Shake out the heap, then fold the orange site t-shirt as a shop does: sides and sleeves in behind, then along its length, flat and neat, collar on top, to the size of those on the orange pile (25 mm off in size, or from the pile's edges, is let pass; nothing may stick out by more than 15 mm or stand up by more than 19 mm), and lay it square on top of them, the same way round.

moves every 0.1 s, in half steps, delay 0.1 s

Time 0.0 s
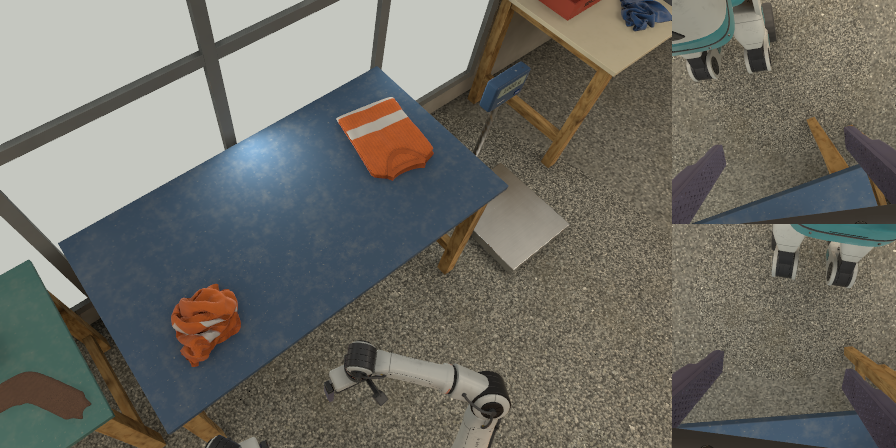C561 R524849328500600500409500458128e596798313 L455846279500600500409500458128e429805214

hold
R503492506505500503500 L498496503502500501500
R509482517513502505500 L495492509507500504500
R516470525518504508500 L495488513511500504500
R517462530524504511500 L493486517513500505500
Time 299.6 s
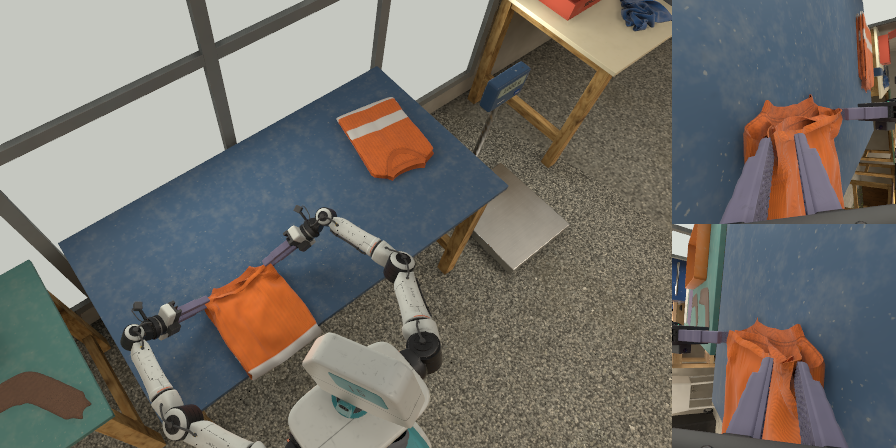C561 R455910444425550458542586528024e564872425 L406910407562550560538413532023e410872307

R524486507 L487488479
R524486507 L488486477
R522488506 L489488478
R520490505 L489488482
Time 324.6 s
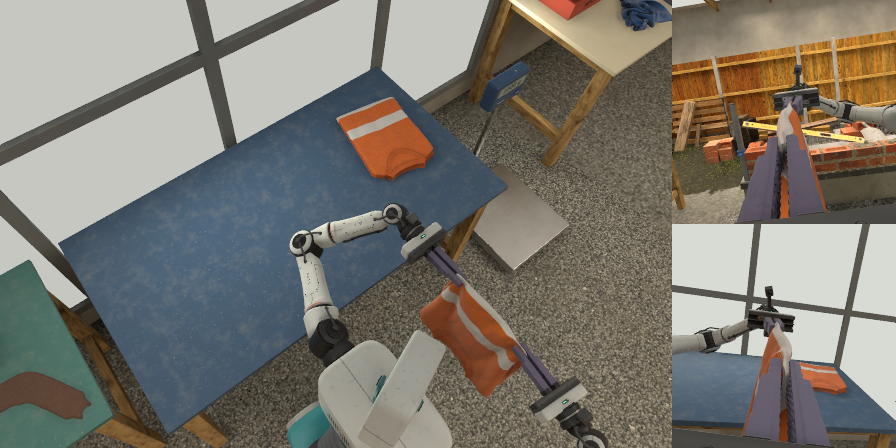C561 R626822349449500586586500551007e646856225 L596821390563500422422500437007e489859435

hold
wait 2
L501500498
hold
hold
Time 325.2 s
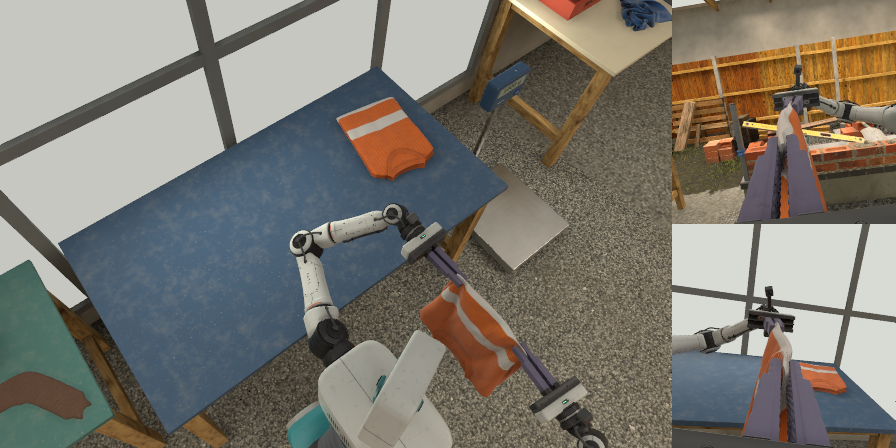C561 R626822349449500586586500551007e646856225 L597821390563500422422500437007e490859435

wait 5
L499500502 B501500499
B506500499
B514500500
B522500501
B530500500
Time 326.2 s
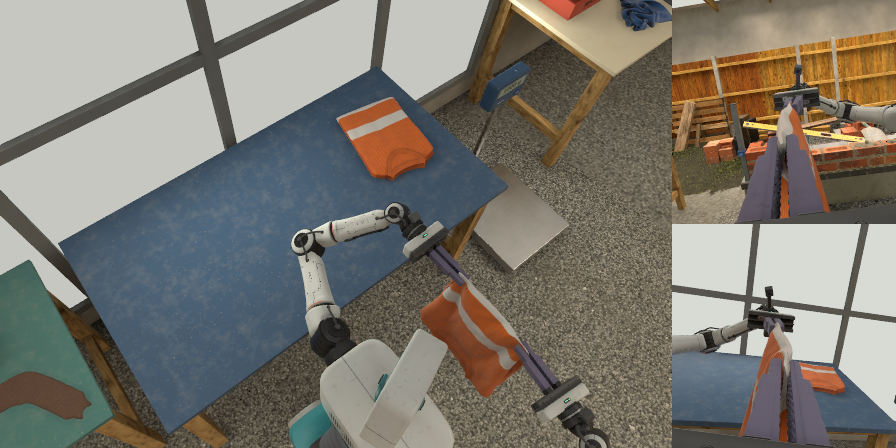C561 R629822351449500586586500551007e650856228 L600821392563500422422500437007e494859438

B537500500
B544500500
B550500500
B556500500
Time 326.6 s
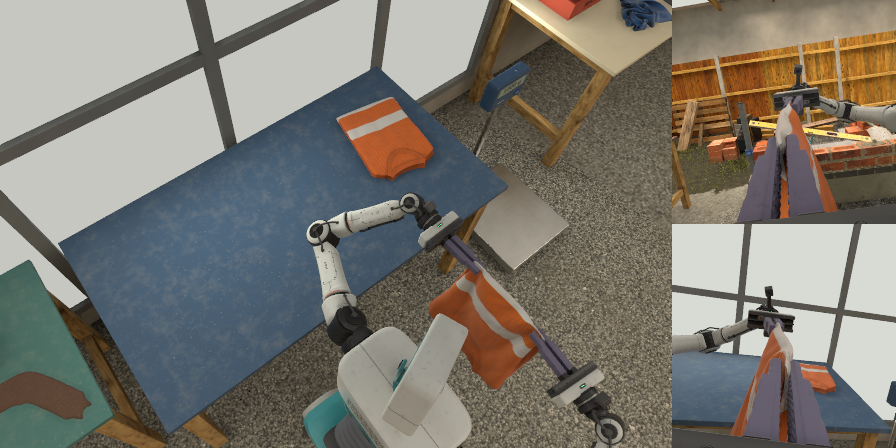C561 R643822361449500586586500551007e665856239 L614821402563500422422500437007e509859449

B560500500
B564500500
B567500500
B569500500
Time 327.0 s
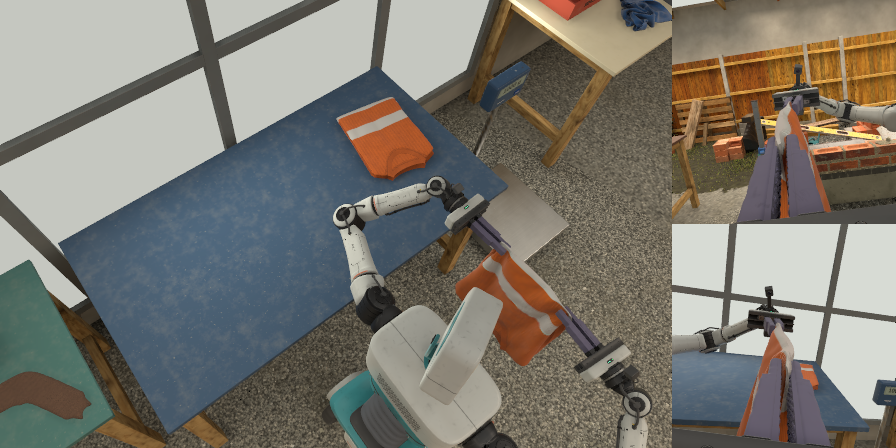C561 R665822377449500586586500551007e688856256 L636821419563500422422500437007e532859466

L500500500 B569500500
B570500500
B569500500
B567500500
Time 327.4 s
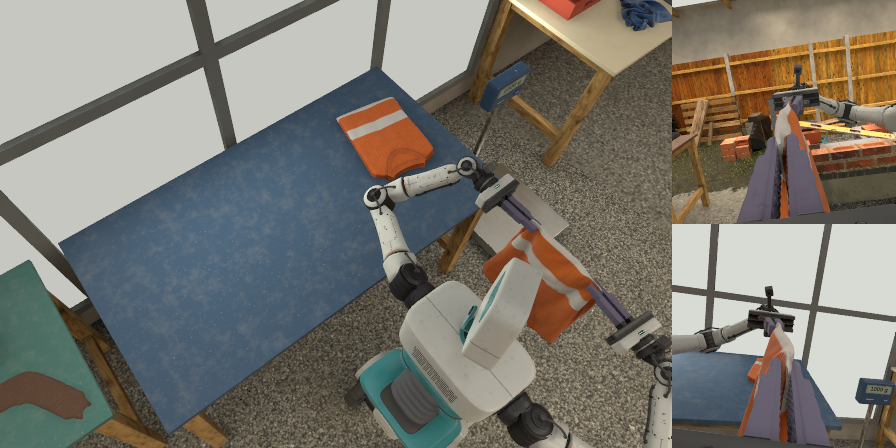C561 R690822396449500586586500551007e713856274 L660821437563500422422500437007e557859484

B564500500
B561500500
B557500500
B551500500
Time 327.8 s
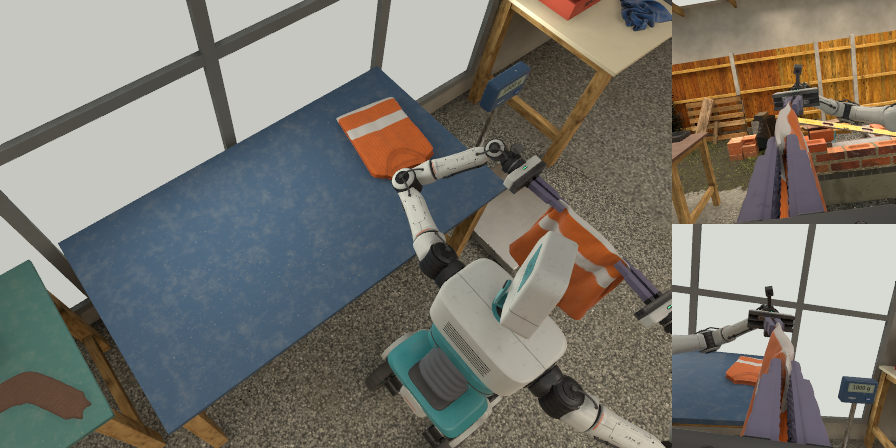C561 R712822412449500586586500551007e735856290 L683821454563500422422500437007e579859500

B545500500
B538500500
B531500500
B524500500
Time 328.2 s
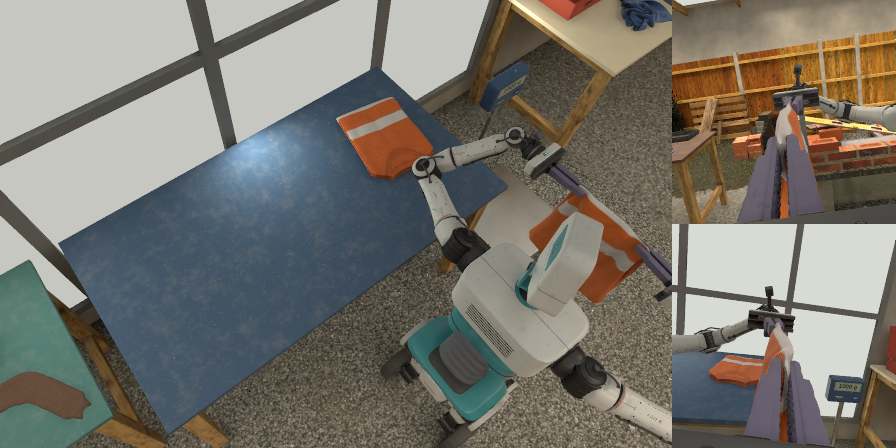C561 R728822424449500586586500551007e749856301 L699821465563500422422500437007e593859511

B516500500
B508500500
B503500502
B502500508
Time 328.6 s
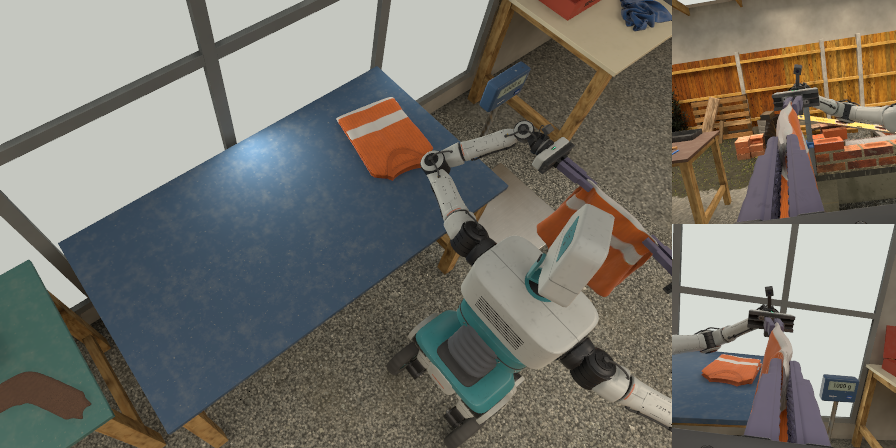C561 R733822427449500586586500551007e753856304 L703821469563500422422500437007e596859513

B503500515
B506500522
R499500502 B508500529
L499500502 B510500536
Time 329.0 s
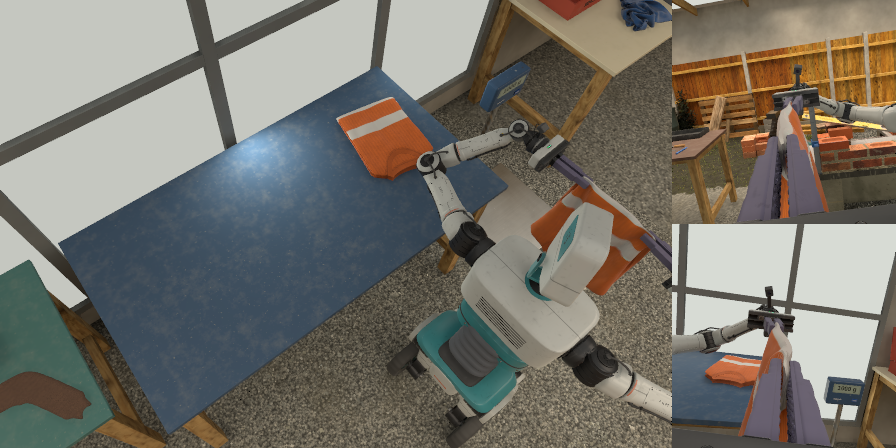C561 R731822433444500583583500556007e759856312 L700821473567500426426500433007e589859512

B511501542
B513501549
B515501555
B516501560
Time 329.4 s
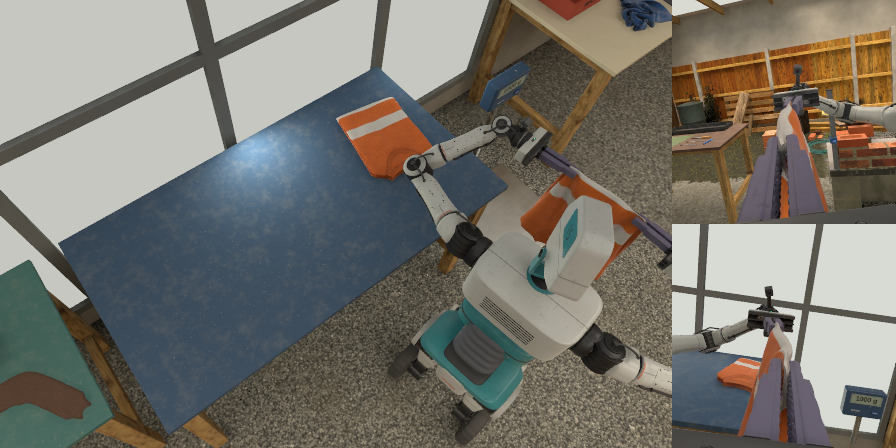C561 R727822449434500575575500566007e772856335 L691821484577500436436500423007e575859507

B517501564
B518501569
R499500502 B518501573
B519501576
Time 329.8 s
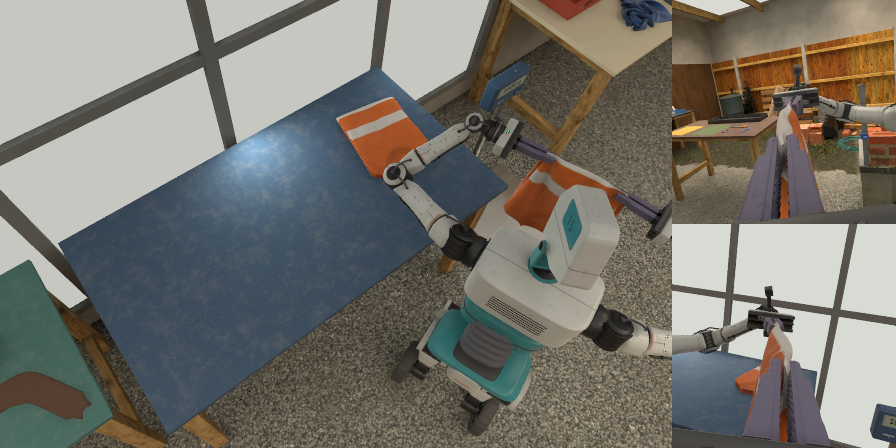C561 R718822470420500560560500580007e785856369 L675821497588500452452500412007e556859496

B520501578
L497500501 B521502580
B522502582
B522502583
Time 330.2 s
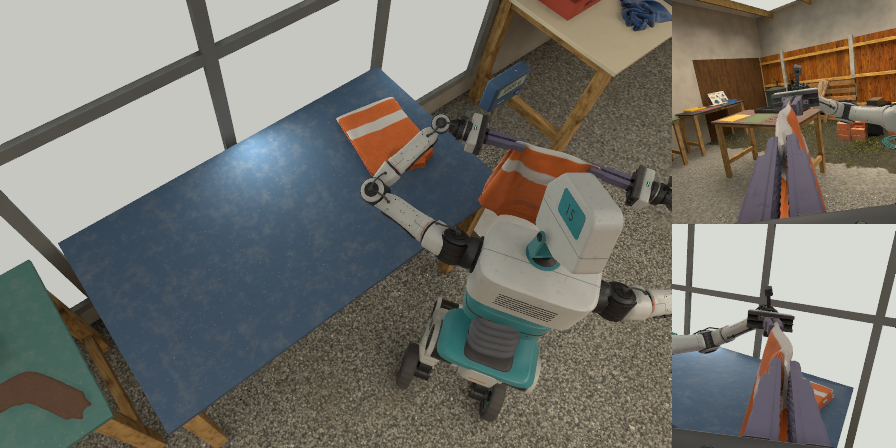C561 R701822493408500539539500592007e791856411 L652821509597500475475500403007e538859478

R498500499500498500500 B521501582
B521501581
R501498498 B521502581
B521502579
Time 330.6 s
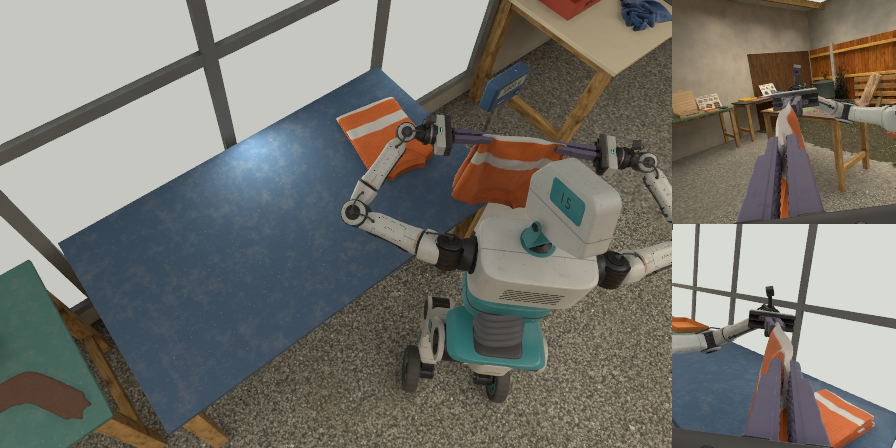C561 R678822511401500513513500599007e785856455 L627821514600500500500500400007e524859456

B520501576
B519501573
L503498499 B518501569
B517501565
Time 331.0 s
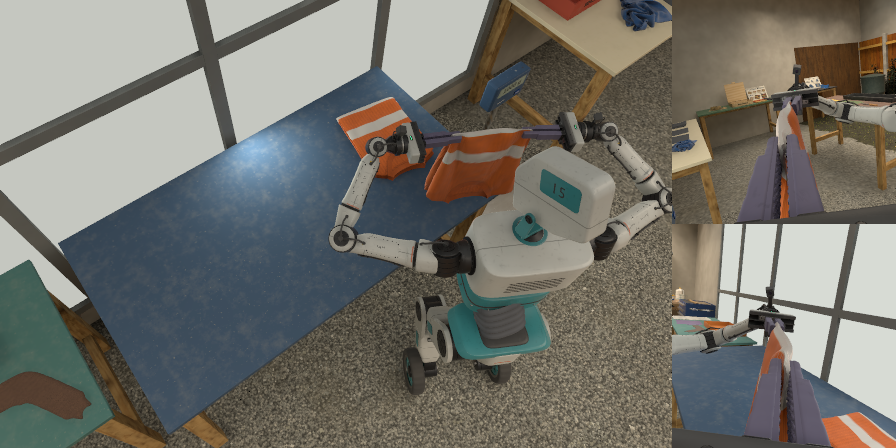C561 R653822523400500490490500600007e772856492 L603821514597500523523500403007e516859434

B515501560
B514501554
B513501549
R502500501 B511501543
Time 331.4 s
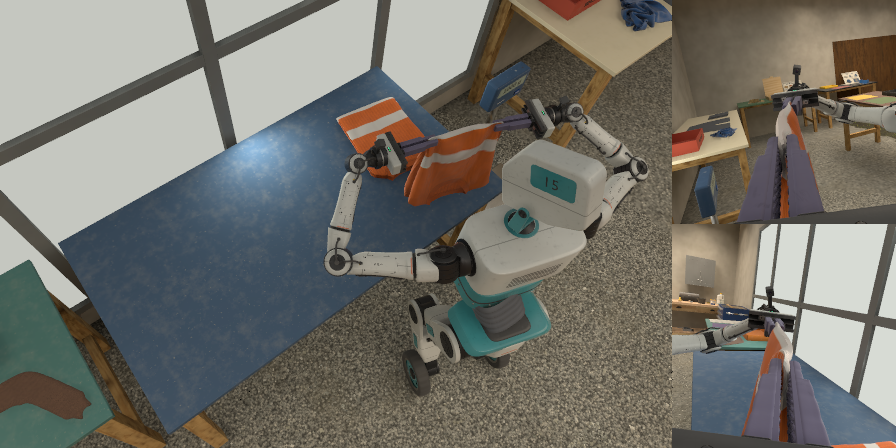C561 R633822527404500473473500596007e756856517 L585821510592500540540500408007e514859417

L502500501 B509500536
B508500529
B506500523
B504500515
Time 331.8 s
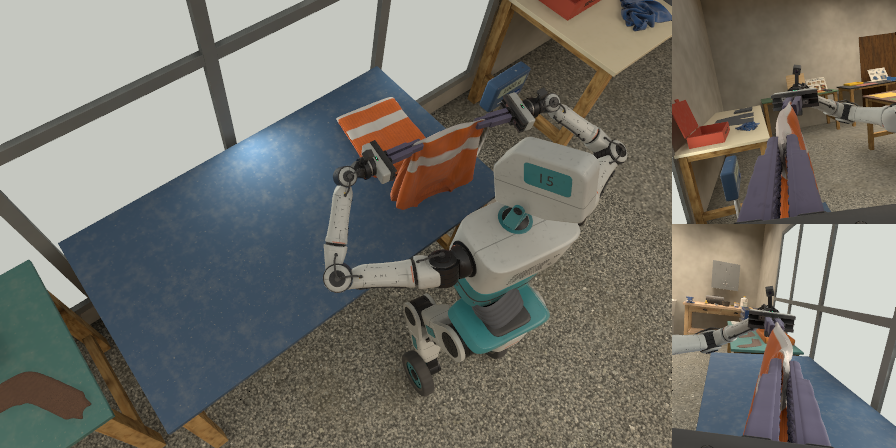C561 R621822529407500463463500593007e745856530 L575821506587500549549500413007e514859407

R503500499 L500500500 B502500508
hold
hold
hold
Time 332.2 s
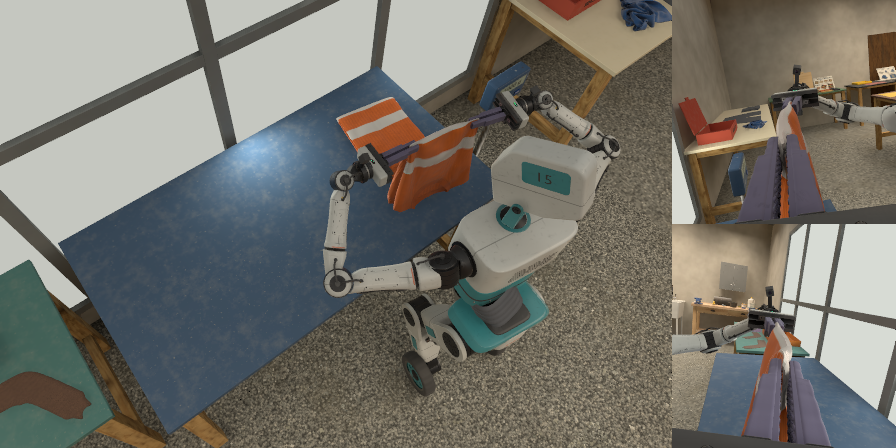C561 R618822529408500461461500592007e744856531 L573821505586500551551500414007e514859406

hold
hold
hold
hold
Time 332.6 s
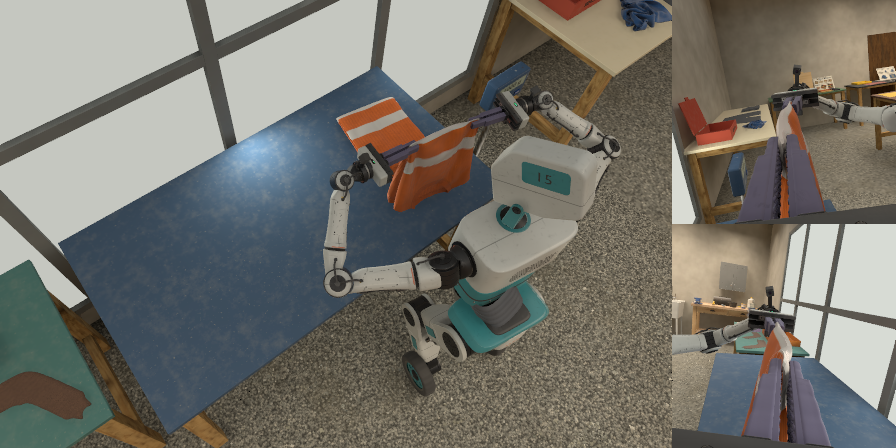C561 R619822529408500461461500592007e744856531 L573821505586500551551500414007e514859406

hold
hold
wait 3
R502500501501500498500 L502500501499498502500
R503502504500502496500 L503502502496496503500
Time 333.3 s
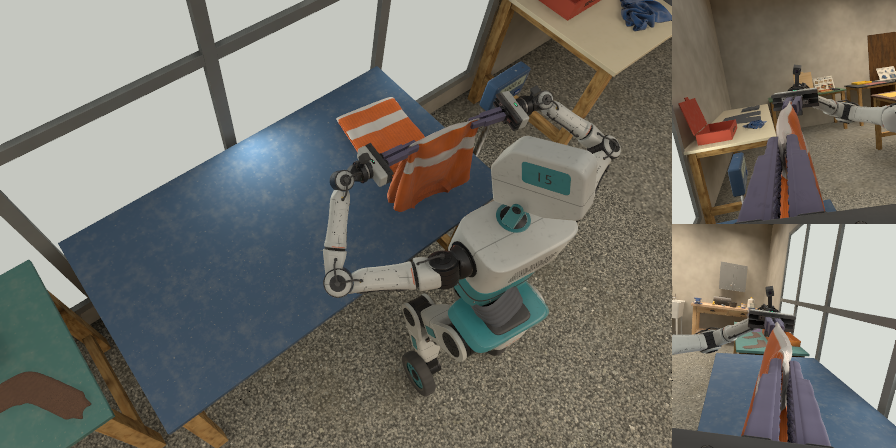C561 R619822529408501461461500592007e744856531 L573821506586501552552500414007e514859406

R504502505501502494500 L503502502495496504500
R504502505501502494500 L504502505495496504500
R504504505502502492500 L504502505494496506500
R504504505502502492500 L504502505494494506500
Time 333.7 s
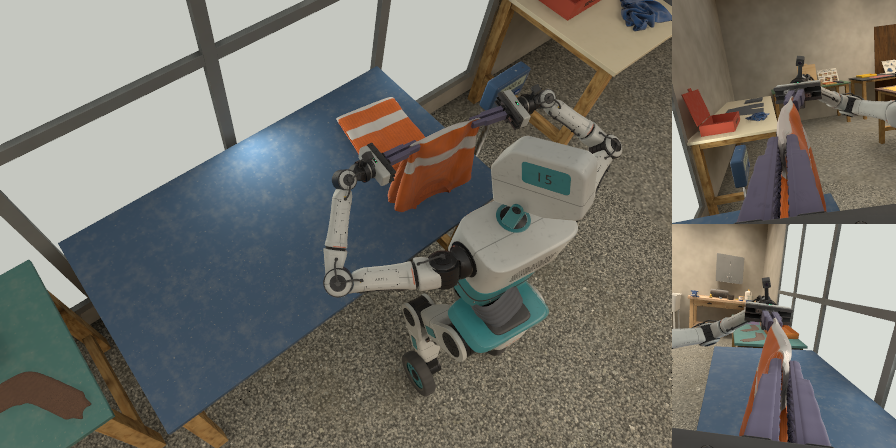C561 R619823530407506463463501593007e744854531 L574822506584506554554498416007e514857406

R504502505502502492500 L504502505494494506500
R506502506502504492500 L506502506494494506500
R505504507503504490500 L506502506493494508500
R506504506501502489500 L505502503493494508500
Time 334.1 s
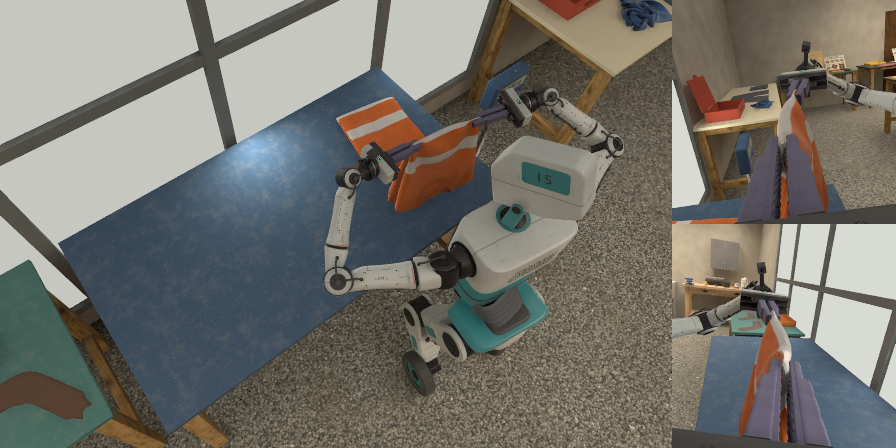C561 R620824531407512466466502594007e745852531 L576822508581513557558498418007e514855407

R506502506500502491500 L505504503494494506500
R505502507502504492500 L504504505494494506500
R504502505502504492500 L504502505494494506500
R504502505502502492500 L505502503495496504500
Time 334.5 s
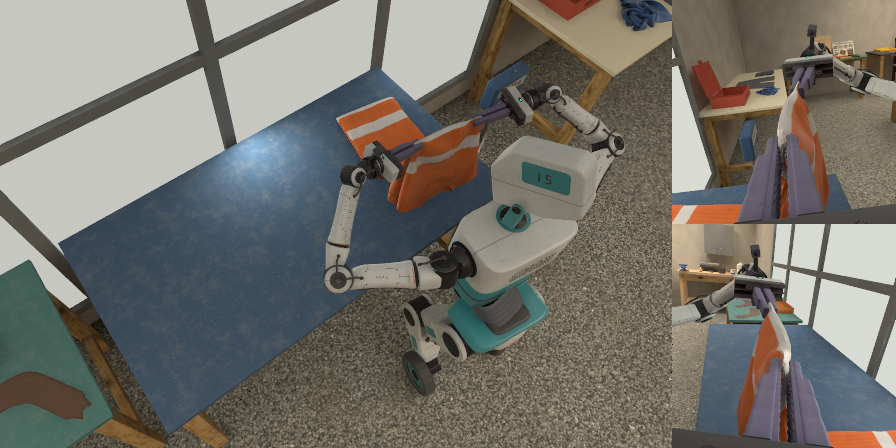C561 R621824532407519468468503595007e745850531 L577823509578519560561497421007e513853407

R504502505501502494500 L503502502497496505500
R503502504502500497500 L501502503497496505500
R502502501501500498500
hold
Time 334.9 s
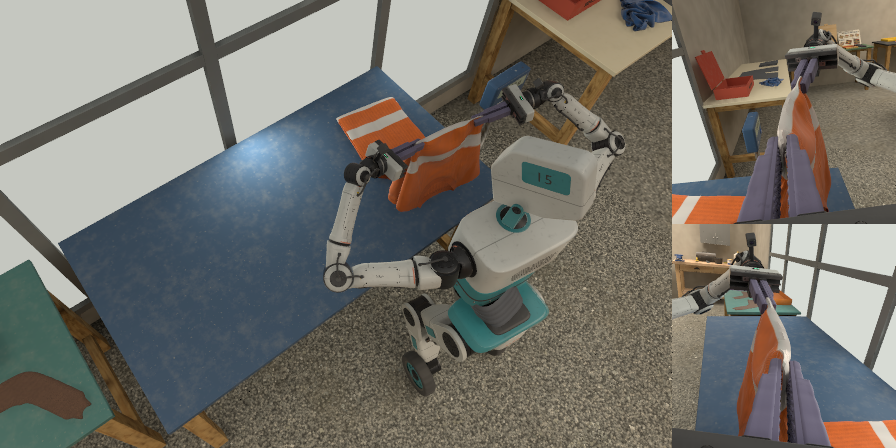C561 R622825533407522469469503595007e744849531 L578824509576523561563497422007e513852408

hold
L500500500
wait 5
R503500499499498502500 L501500498501500498500
R504500497498498503500 L502500497502502497500
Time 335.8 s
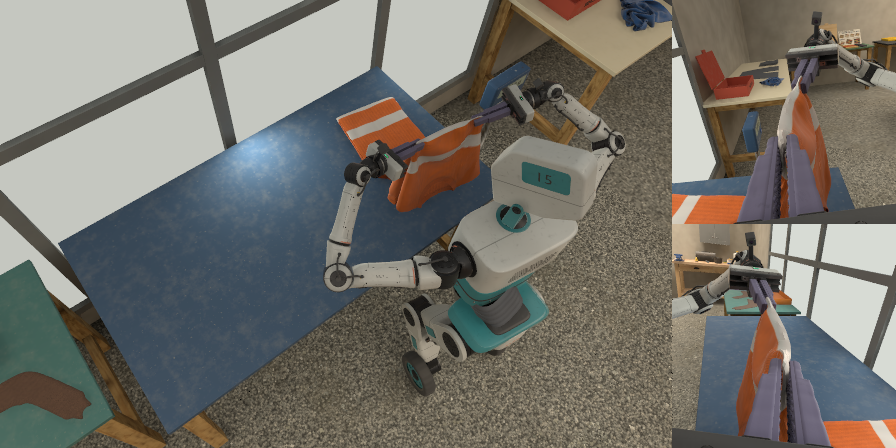C561 R622825533408521469469503595007e745849531 L578824509576522561563497422007e513852408

R503500495497498505500 L503500495503504495500
R504498493498496508500 L501498494504504493500
R504498493498494508500 L504500493504504493500
R506498494496494507500 L504500493507504492500
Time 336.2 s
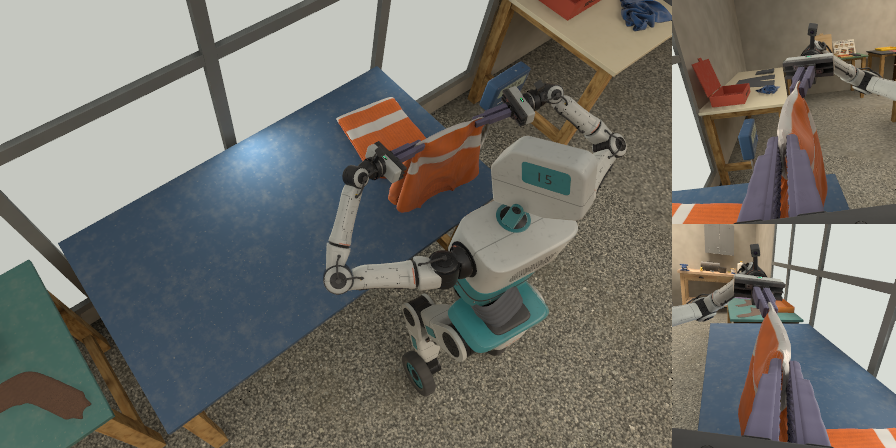C561 R623825532407516466466503594007e746851530 L578824508579517559560496420007e514854406

R506500494495496509500 L504500493507504492500
R505500491497496510500 L505500491505504491500
R505500491497494510500 L505500491505504491500
R505500491495494509500 L504498493506504490500
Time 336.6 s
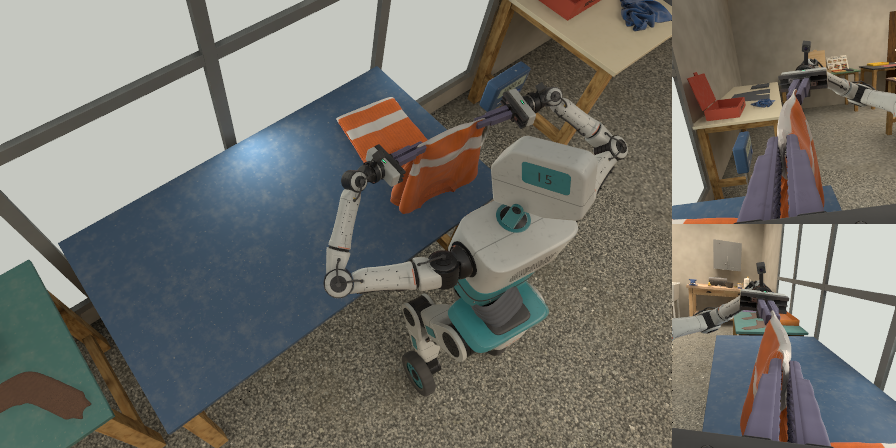C561 R624825530408509462463504593007e748853529 L579824506582509557557496418007e514856404

R507500492495494509500 L504498493508506491500
R507498492496494511500 L505500491507506492500
R506500494497494510500 L507500492505504491500
R506500494495494509500 L507500492505504491500
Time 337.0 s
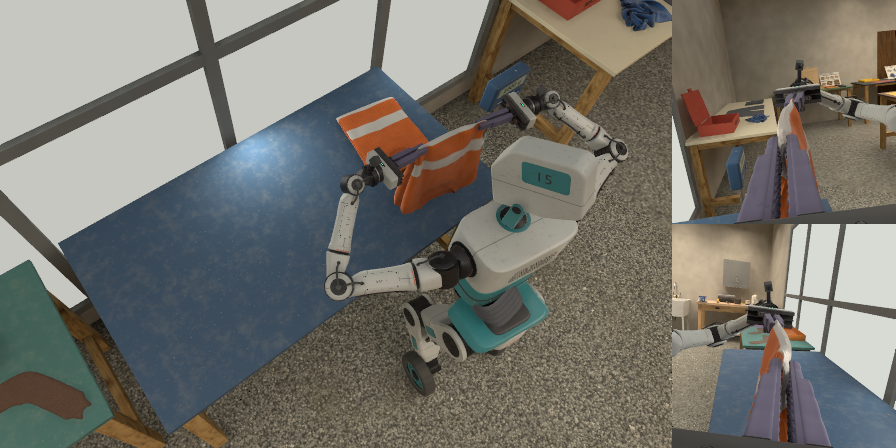C561 R625825529409501459459504591007e749855527 L580824504584501554554496416007e514859402

R504500493495496509500 L504500493504504493500
R504500493496496507500 L501500494504504493500
R506500494497496505500 L503500495506504494500
R505500496497496505500 L502500497
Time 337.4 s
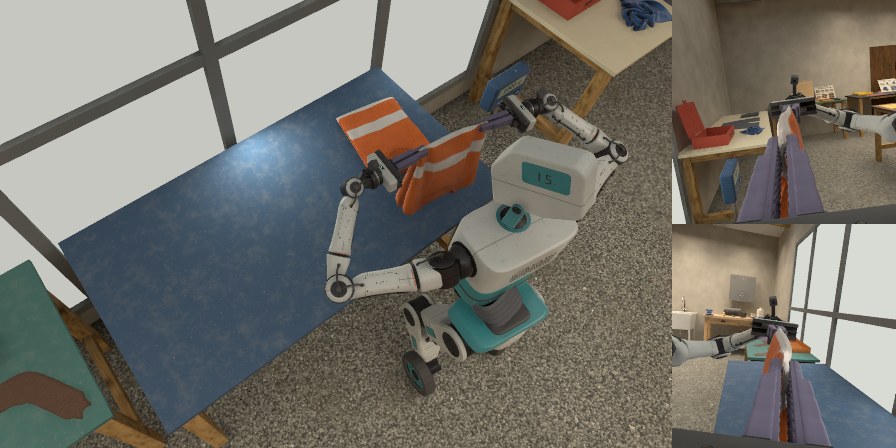C561 R626825527410495456456504590007e749857527 L581824503586494551551496414007e515861401

R502500497 L502498497502502497500
L501500498
L500500500500500500500
hold
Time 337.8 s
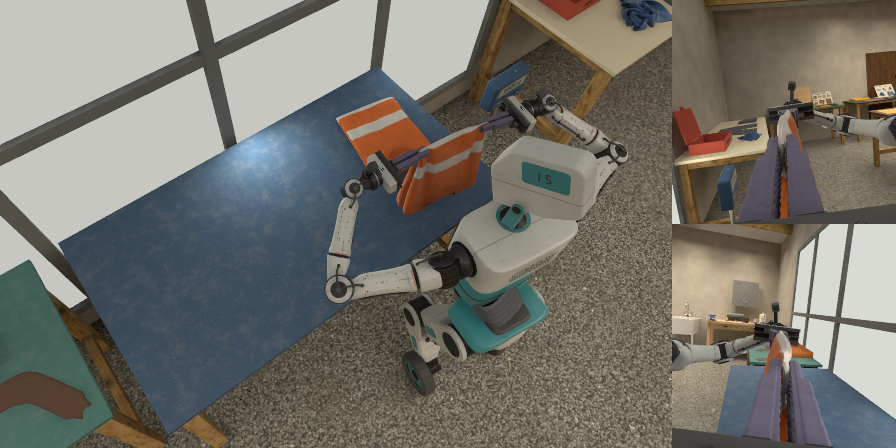C561 R626825527411493455455504589007e749857526 L581824503586493550550497414007e515861401

hold
hold
B501500500
B511500500
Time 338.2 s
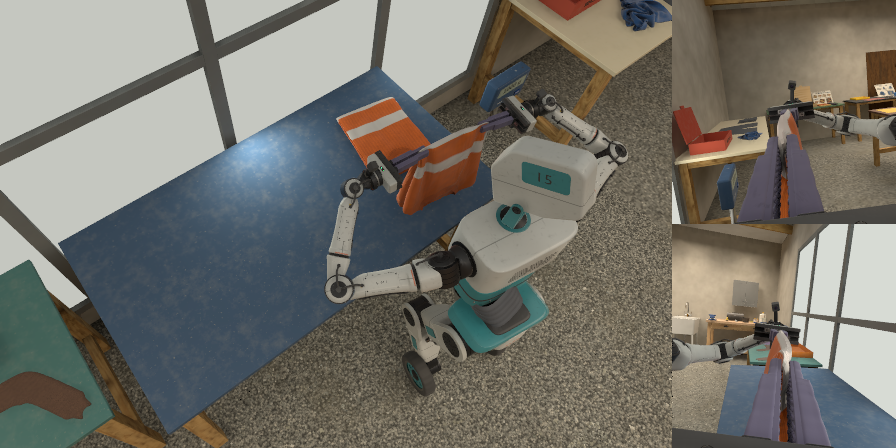C561 R626825527411493455455504589007e749857527 L581824503586493550550497414007e515861402

B526500500
R497502505500500500500 B541500500
B549500499
B548500499
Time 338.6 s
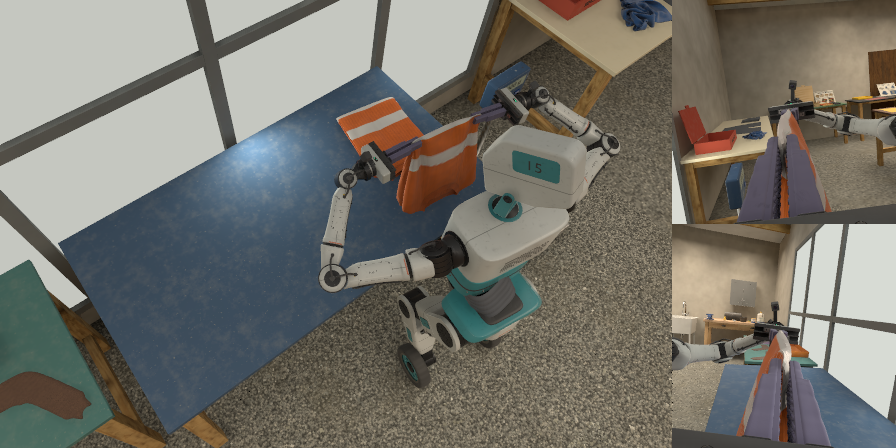C561 R619825541411493456456504590007e742857540 L574824516586493551550497414007e507861415

B540500500
B527500500
hold
hold
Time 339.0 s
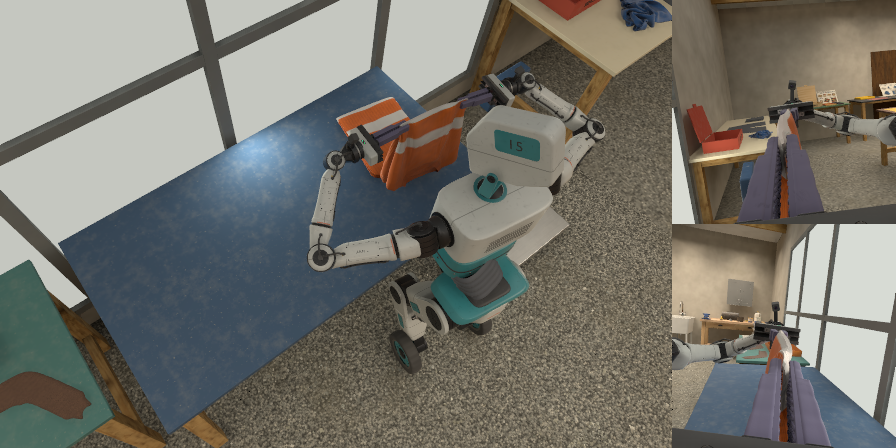C561 R613825553411493456455504589007e736857551 L568824528586493550550496413007e501861427

hold
hold
hold
hold
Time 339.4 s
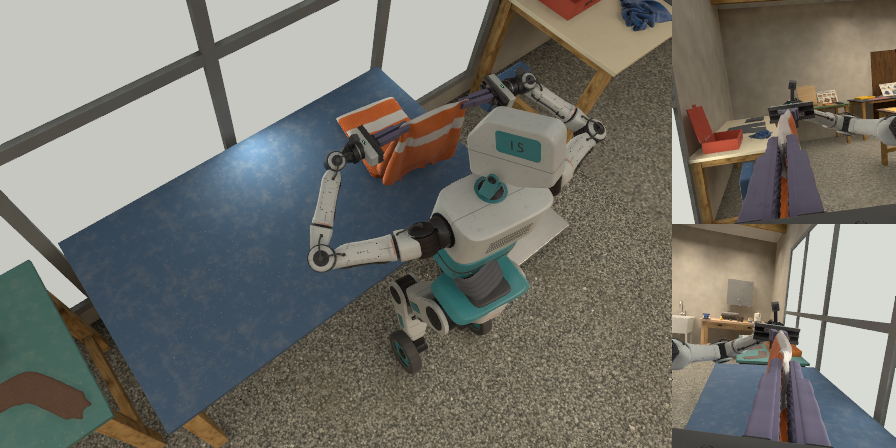C561 R613825551411493456455504589007e737857551 L568824527586493550550497414007e502861426

hold
hold
hold
hold
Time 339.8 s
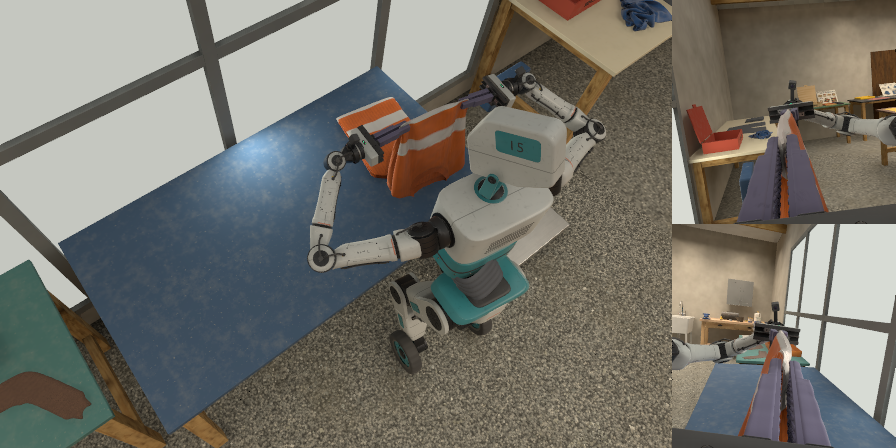C561 R613825551411493456455504589007e736857551 L568824527586493550550497414007e502861426

hold
hold
hold
hold
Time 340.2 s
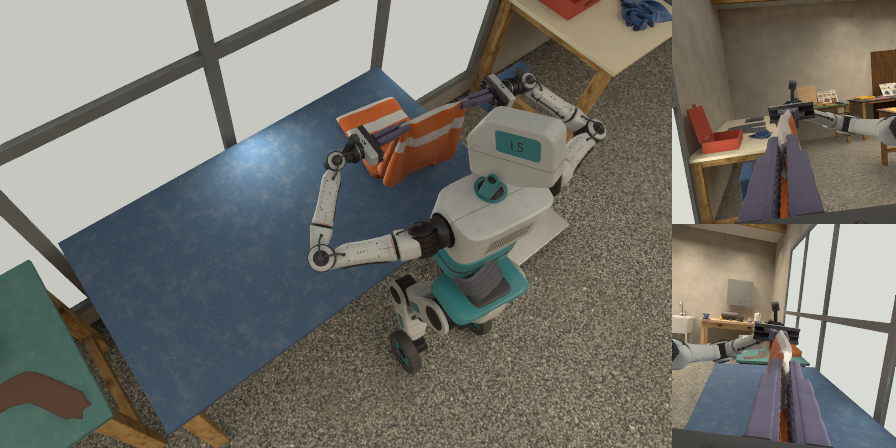C561 R613825551411493456456504589007e736857551 L568824527586493550550497414007e502861426

hold
hold
hold
hold
